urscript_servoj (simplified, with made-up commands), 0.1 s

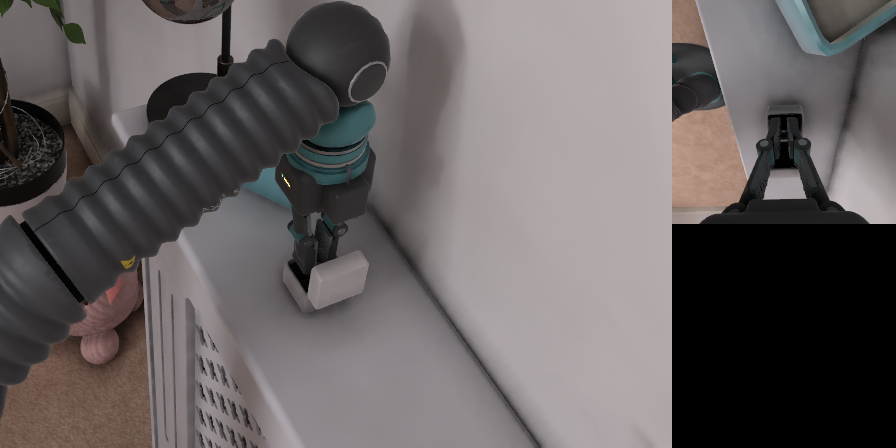R joints -10 7 65 -1 108 99, 499 72 47, 0 -1 -100, 100 1 0, 8. Torso joints 77. Camera 143 -473 835, 37 54 -75, 88 -47 9
servoj([-0.1690, 0.1252, 1.1355, -0.0111, 1.8824, 1.7255])
rq_move(235)
set_torso([0.077])

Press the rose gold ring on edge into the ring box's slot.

servoj([-0.1693, 0.1271, 1.1267, -0.0113, 1.8890, 1.7257])
rq_move(173)
